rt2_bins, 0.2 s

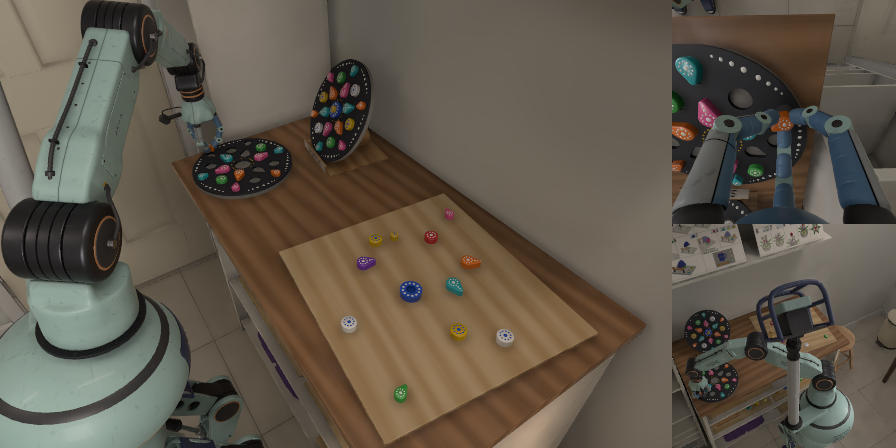R 321 537 47, 3 1 -100, 51 86 3, 14, tips 0 -14 145, 14 8 145, -13 8 145. Base. Camera 66 -633 721, 37 66 -66, 85 -52 -5

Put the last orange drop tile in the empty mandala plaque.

0 128 128 127 128 128 128 221 128 128 128 128 128 128 128 128 128 128 128 128
